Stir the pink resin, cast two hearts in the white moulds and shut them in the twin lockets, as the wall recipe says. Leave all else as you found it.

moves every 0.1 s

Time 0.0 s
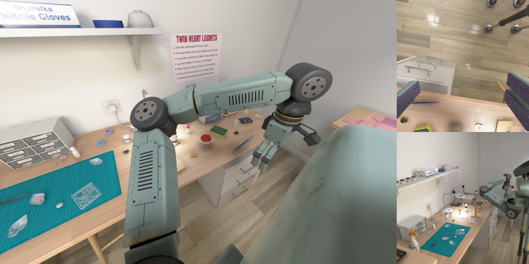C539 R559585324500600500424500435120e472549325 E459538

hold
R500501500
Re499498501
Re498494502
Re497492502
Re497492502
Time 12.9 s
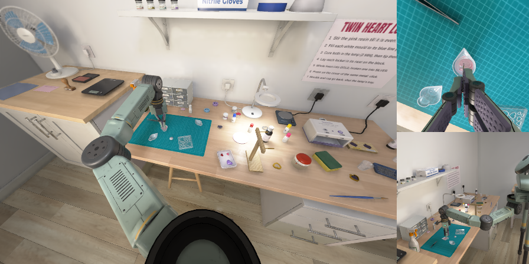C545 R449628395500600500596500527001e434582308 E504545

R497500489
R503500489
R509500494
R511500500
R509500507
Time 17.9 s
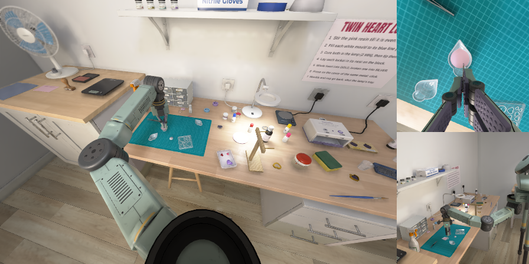C545 R452628393500600499596500527001e432583306 E504545

R502500508
hold
hold
hold
R494500502
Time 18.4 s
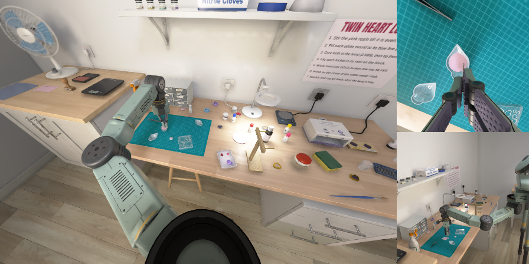C545 R452628394500600500596500527001e434582308 E504545

R490500504
R490500500
R494500494
R498500492
R502500494
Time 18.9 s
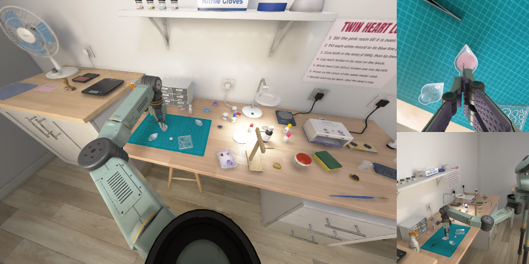C545 R449628393500600500596500527001e432582306 E504545

R504501498
R503499501
R502494502
R501487501501500500500
R500485498504499501500
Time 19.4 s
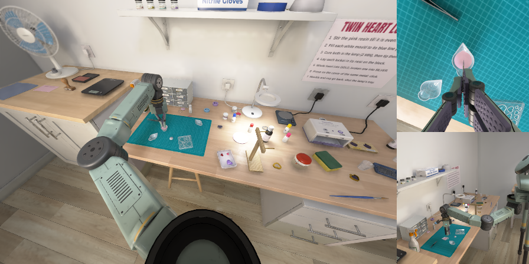C545 R450625393500600501596500527001e432581306 E504545

R499487494508498503500
R499496488516496506500e477511468
R499505482524494509500e470521452
R500512478530493511500e470530441
R501515478532493512500
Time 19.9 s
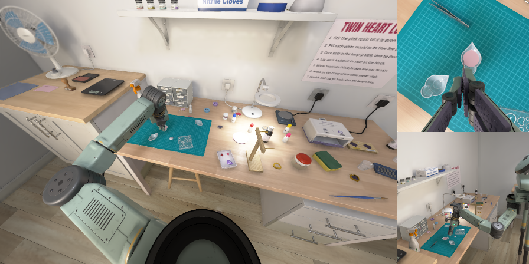C545 R450626385483591538593502536001e420588287 E504545

R502517483527494509500
R502521490517497506500
R501520496508499503500
R501517499
R501510499
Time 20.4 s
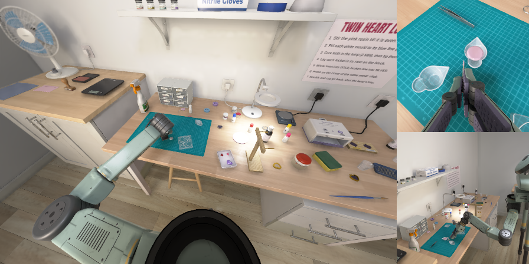C545 R450635381475579556591500541001e417600272 E504545

hold
R500501500
hold
R500500500500500500510
R500500500500500500506
hold
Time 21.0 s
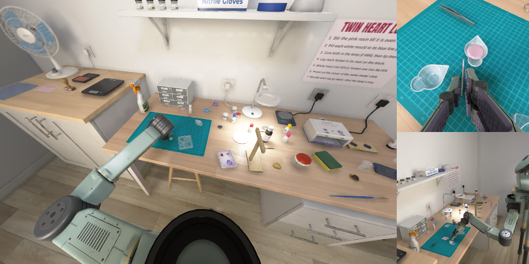C545 R450636381475579556591500541011e417601272 E504545

hold
hold
hold
R500492499
R500485498
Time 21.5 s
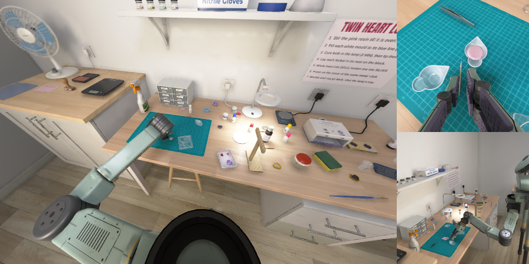C545 R450634381475579556591500541012e417600272 E504545

R501482498
R501485498
R501491499
hold
R500500500
hold
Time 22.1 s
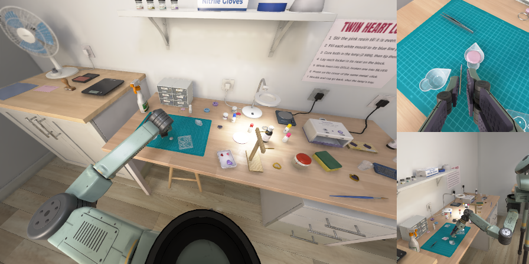C545 R451629380475579556591500541012e416597272 E504545

R499500502499500500540
R498500510493502497540
R497499520486504494540
R497501530478506492538
R497504535474507491500
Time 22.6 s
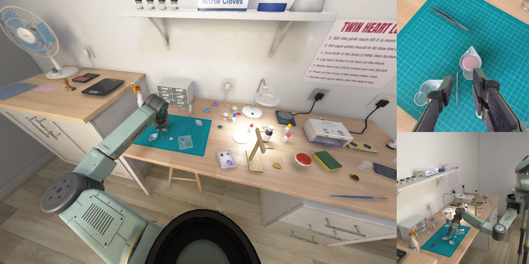C545 R449629390485592536594501534036e419592284 E504545

R498505533477507491500
R498506524483505493500
R498503514491503497500
R499501505497501499500
R499501500
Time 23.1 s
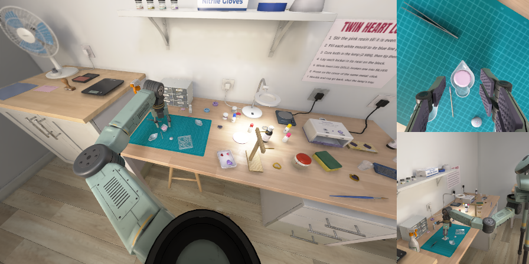C545 R449631399495599516596500528054e430585302 E504545

hold
hold
R500507500
R500513500
R500515500
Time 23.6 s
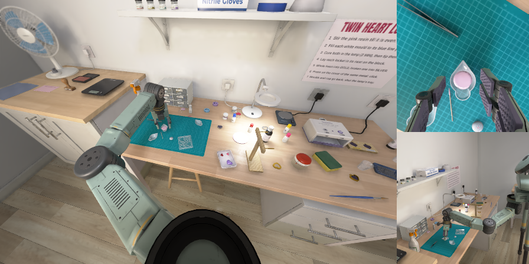C545 R449635399495598517596500528054e429587302 E504545

R500512499
R500507499
hold
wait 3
R500500500500500500486
hold
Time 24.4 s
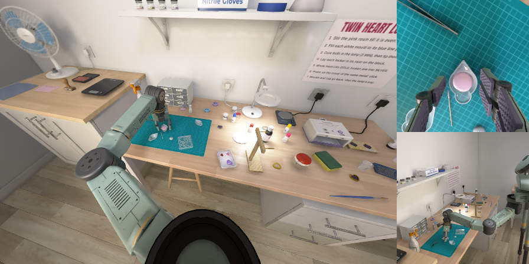C545 R449637398495598517596500528052e429588301 E504545

hold
hold
hold
R500500500500500500497
hold
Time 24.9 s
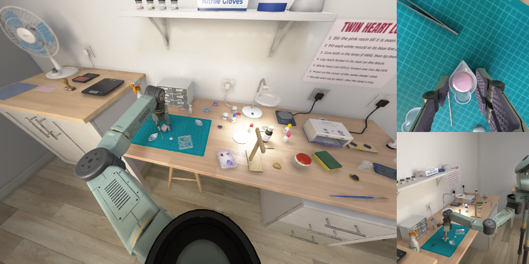C545 R449637398495598517596500528040e429588301 E504545

hold
R500500500500500500496
R500500500500500500509
hold
hold
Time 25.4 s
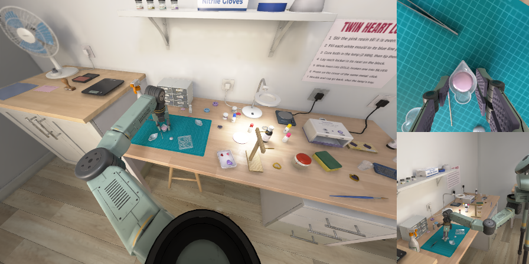C545 R449637398495598517596500528040e429588301 E504545

hold
hold
R500485498
R500471493
R498467476
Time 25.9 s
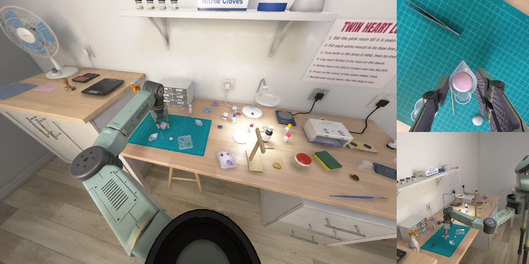C545 R449629396495598517596500528040e428586301 E504545

R497475460
R495481449
R496484446e479503459
R497487446e482502459
R496488445e482489453
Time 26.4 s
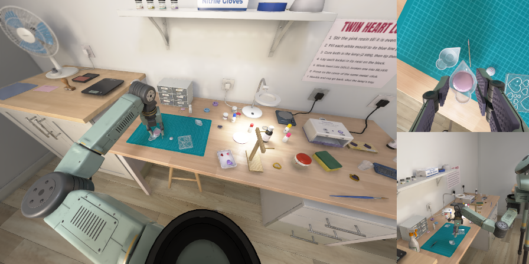C545 R447620369495598518596500528040e417584281 E504545

R496487445e484483451
R496487445e489493455
R497488444e492506455
R496486446e495508457
R496487445
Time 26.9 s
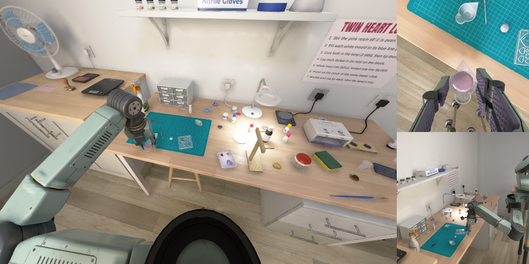C545 R445613341495598518596500528040e411583256 E504545

R496487445
R496487444
R497487445
R496487445
R496488448
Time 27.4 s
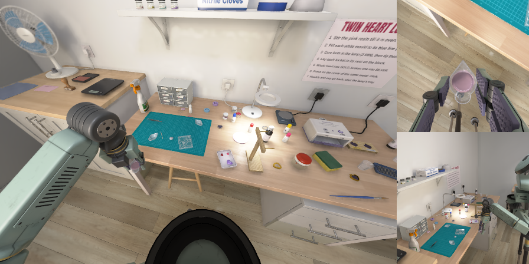C545 R443606315495598518596500528040e413584229 E504545

R497490455
R498492466e509514477
R499496481e505512492
R499499494e501506500
hold
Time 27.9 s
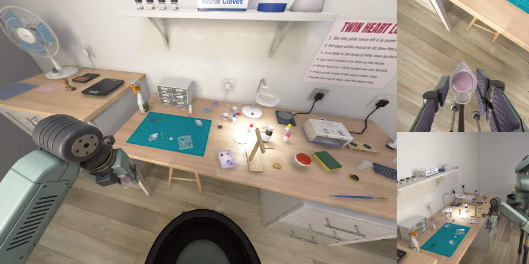C545 R441603300495598517596500528040e416589217 E504545

hold
hold
Re499509504
Re499514511
hold
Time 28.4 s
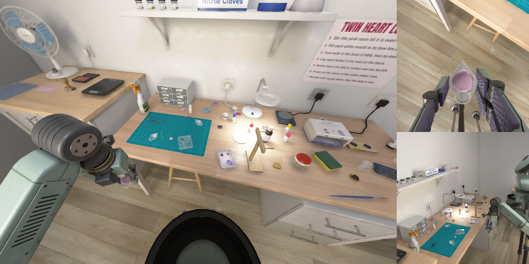C545 R441603300495598517596500528040e416592219 E504545

hold
hold
hold
B500499500
B501496500
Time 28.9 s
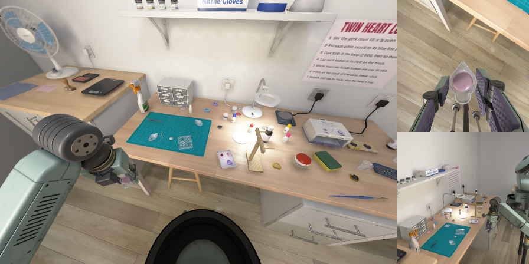C545 R441603300495598517596500528040e416593220 E504545

B501493499
B502490499
B502488498
B503485498
B503483498
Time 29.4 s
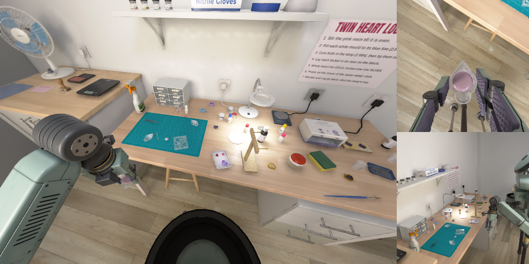C545 R441603300495598517596500528040e415593220 E504545

B503480498
B504478498
B504476498
B505473497
B505471497
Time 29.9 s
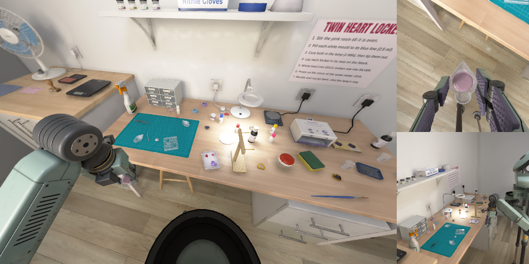C545 R441603300495598517596500528040e415593220 E504545

B506469496
B506467496
B506465496
B506464496
B506462496
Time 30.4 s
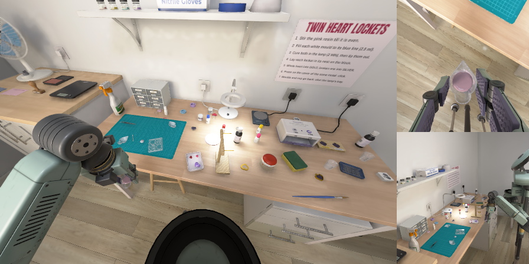C545 R441603300495598517596500528040e414593220 E504545

B507461496
B507459496
B507458495
B508455495
B508454495
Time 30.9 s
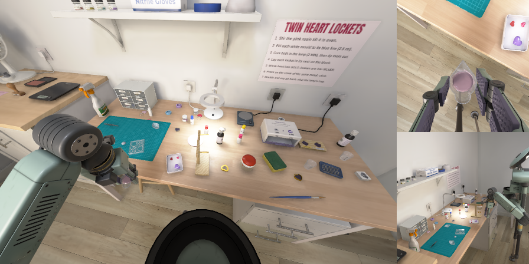C545 R441603300495598517596500528040e413593220 E504545

B508454495
B508454495
B508453495
B508453495
B508453495
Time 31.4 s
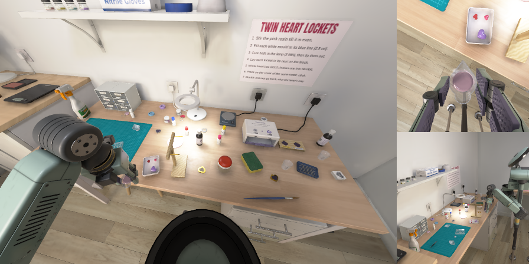C545 R441603300495598517596500528040e413593220 E504545

B509453495
B509453495
B508453495
B508452495
B508454495
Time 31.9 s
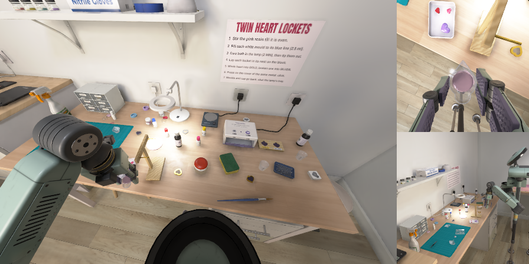C545 R441603300495598517596500528040e413593220 E504545

B508454495
B507456495
B507457495
B507457495
B507459495
